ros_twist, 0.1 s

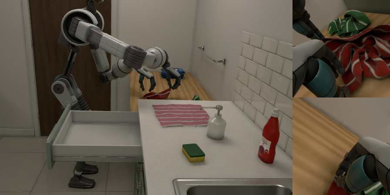R 706 -84 895, -9 0 -100, 100 -1 -9, 0, tips 22 52 152, 30 70 154, 6 69 153. L 517 -72 868, 4 -1 -100, -97 23 -4, 32, tips 21 -32 153, 30 -84 154, 6 -84 154. Base. Camera 396 -2076 1503, 6 94 -33, 100 -4 5

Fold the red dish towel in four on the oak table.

right_twist: {linear: {x: 0.000, y: 0.000, z: 0.000}, angular: {x: 0.00, y: 0.00, z: 0.00}}
right_gripper: {position: 0.000}
right_thumb: {thumb_x: 0.000, thumb_y: 0.000, thumb_z: 0.000}
right_index: {index_x: 0.000, index_y: 0.000, index_z: 0.000}
right_middle: {middle_x: 0.000, middle_y: 0.000, middle_z: 0.000}
left_twist: {linear: {x: 0.033, y: -0.021, z: -0.038}, angular: {x: 0.00, y: 0.01, z: 0.34}}
left_gripper: {position: 0.031}
left_thumb: {thumb_x: -0.004, thumb_y: 0.010, thumb_z: 0.004}
left_index: {index_x: 0.000, index_y: 0.000, index_z: 0.000}
left_middle: {middle_x: -0.005, middle_y: 0.014, middle_z: -0.001}
cmd_vel: {linear: {x: 0.000, y: 0.000}, angular: {z: 0.00}}
